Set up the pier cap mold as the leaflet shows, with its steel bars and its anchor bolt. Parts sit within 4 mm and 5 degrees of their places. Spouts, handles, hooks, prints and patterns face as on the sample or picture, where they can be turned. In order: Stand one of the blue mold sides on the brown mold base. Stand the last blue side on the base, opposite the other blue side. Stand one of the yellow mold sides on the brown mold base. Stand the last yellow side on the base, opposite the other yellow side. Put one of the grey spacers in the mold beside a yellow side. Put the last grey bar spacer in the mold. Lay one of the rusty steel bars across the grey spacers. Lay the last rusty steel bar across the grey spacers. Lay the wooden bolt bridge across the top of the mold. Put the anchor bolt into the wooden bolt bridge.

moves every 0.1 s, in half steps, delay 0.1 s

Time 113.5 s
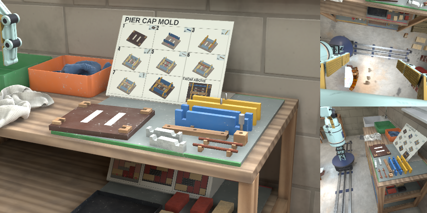C519 R396566515500600500591500458176e303413538

hold
B500498502
B500491508
B500481516
B500471525
B499463533
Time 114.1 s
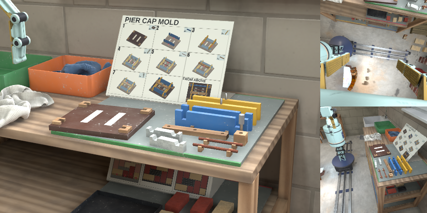C519 R402566518500600500592500460176e306413538

B497456540
B496449546
B495443551
B492440555
B488438558
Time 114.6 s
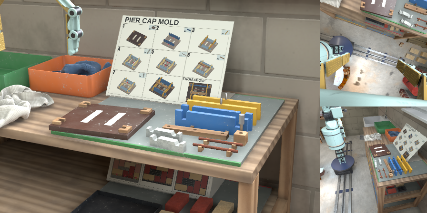C519 R427566534500600499597500476176e329413539

B486437560
B484437560
B481440560
B479444558
B479449555
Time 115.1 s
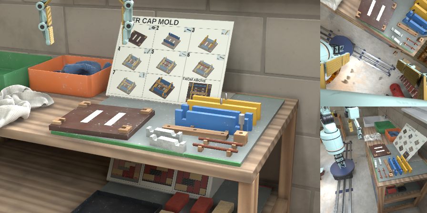C519 R454566556500600499600500497176e357413540

B479454551
B479460546
B481467539
B484474532
B488481525
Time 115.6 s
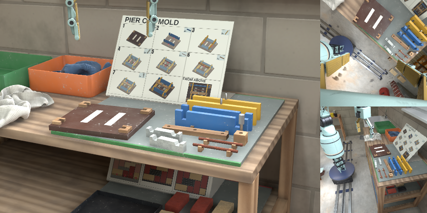C519 R468566573500600499599500514176e376413542

B492487517
B496494508
hold
hold
hold
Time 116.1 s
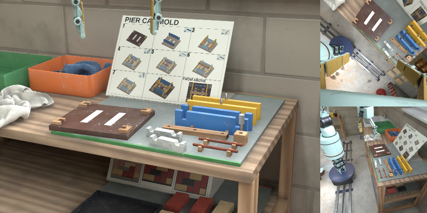C519 R470566577500600500598500518176e381413542

hold
hold
R511506505500500500460
R523512513500498500460
R544526526500490500460
R560536537500482500460
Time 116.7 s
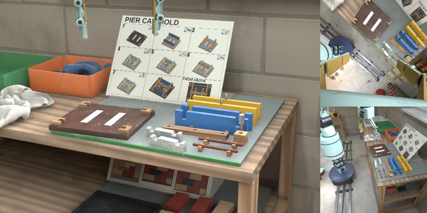C519 R472567578500600500598500519171e383414543

R575544547500476500460
R583548551501470498460
R586550552501468498460
R586550552501468496460
R586548552503468497460
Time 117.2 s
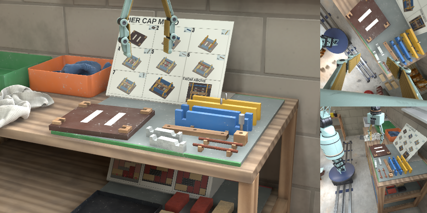C519 R491578589498600499592502540100e402427553

R586548552504468495460
R588550553504468495460
R584552552501466496468
R584552552502466494500
R584554552504468495500
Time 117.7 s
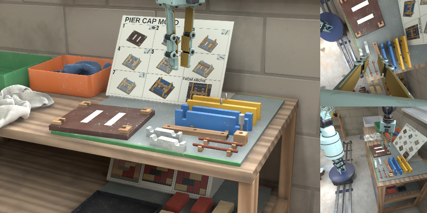C519 R513591603498600499576503565028e422447563

R581560548504468495500
R578566545504468495500
R572576544504468495500
R563580539504470495500
R547580529502476494500
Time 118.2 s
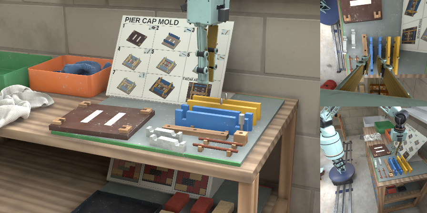C519 R534607615498600499553502584025e439471572

R531572520502484494500
R518556510
R509540505
R502520501
R500506500
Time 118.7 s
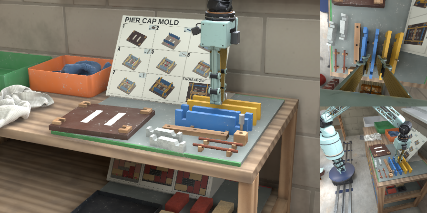C519 R542624620499600499542501591025e447486577

hold
R500500500
hold
hold
hold
R497510501
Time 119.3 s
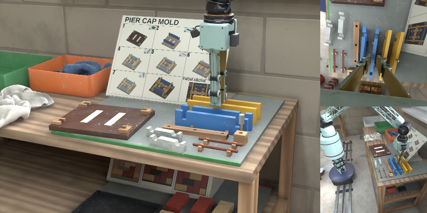C519 R542625620500600500543500590025e446486576

R496524501
R496546501
R497560501
R499560502
R500550500
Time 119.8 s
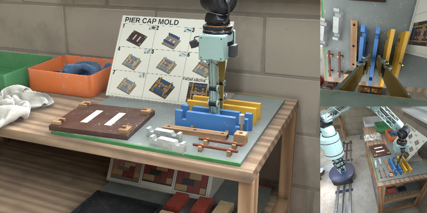C519 R541635620500600499543501590025e448490577

R500530500
R500520500
hold
R500502500
R500498500502500501475
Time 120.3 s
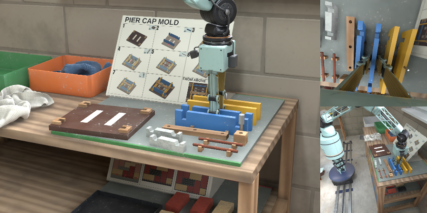C519 R541641620500600500543500590025e450494578

R500500500
hold
hold
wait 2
R500492500
R498478499
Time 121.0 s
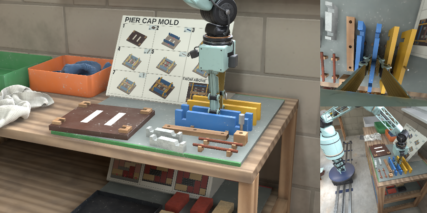C519 R541641620500600500543500590013e450494578

R496454499
R492434500
R470418497
R445418495
R419434491499498502500
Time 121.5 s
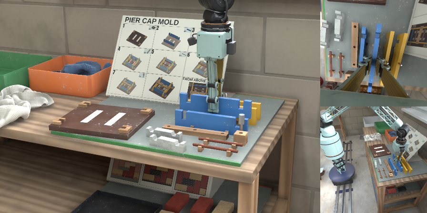C519 R539629620500600501543499590013e445484576

R404454491499496504500
R396474491
R394484490498498506500
R392496489498496506500
R390502489
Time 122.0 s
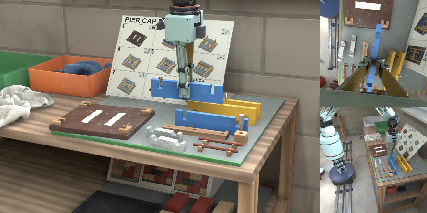C519 R514618618502600501541498591013e430460574

R390504489498498506500
R390506489498496506500
R392506491
R392506489498498506500
R392506489500498508500
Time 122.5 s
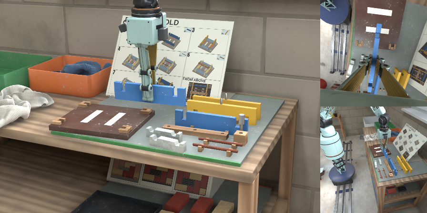C519 R486619615501600501538498592013e416447574

R392508489500496506500
R392510489
R392512491498498506500
R398518491498498506500
R410524493
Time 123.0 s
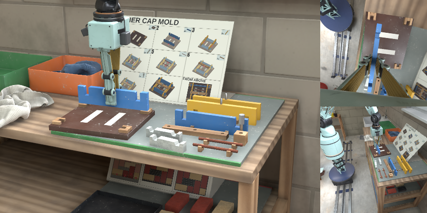C519 R457621613499600502536499593013e404437576

R435532494
R459538496
R484540499
R496532499
R500520500
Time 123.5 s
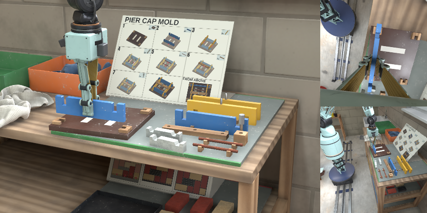C519 R442629611497600501535500593013e402439580

hold
R500502500
hold
R500500500500498500500
hold
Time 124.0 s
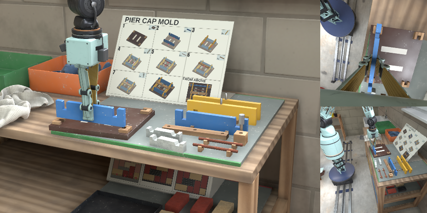C519 R442632611497600501536500593013e404440581

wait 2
R500502500
R500506500
R499508502
R499506502
R499504502
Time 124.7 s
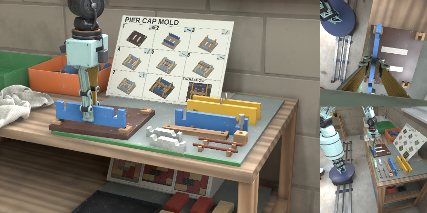C519 R442633611497600501535500594013e405441582

hold
R504502501501500498500
R504502501
R504504501
R502506501
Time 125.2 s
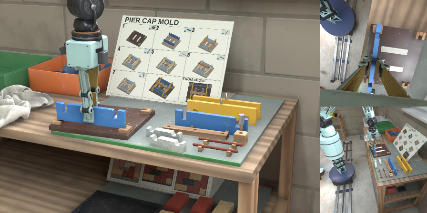C519 R442634612498600501535500594013e405442583

R503504499
R501504496
R499504496
hold
R498506499
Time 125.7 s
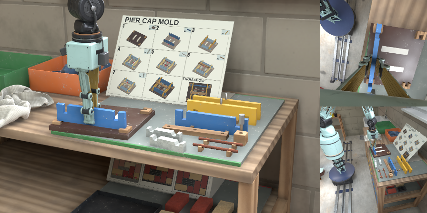C519 R442635611498600501535499594013e406442582

R497508501499500497500
R497508503
R499506502499500497500
hold
R500502500
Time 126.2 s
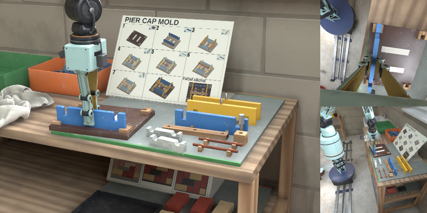C519 R442637612500600501535500594013e406443584

hold
hold
R500502500498500499513
hold
hold
hold
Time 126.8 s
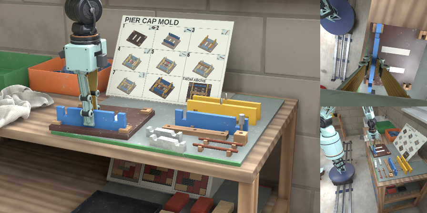C519 R442637612500600500535500594014e406443585

hold
hold
hold
hold
R500486500
R500470500
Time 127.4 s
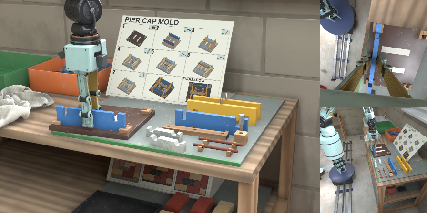C519 R442637612500600500535500594027e406444585

R500444500
R502426501
R508420500
R523430499500500500503
R555450498
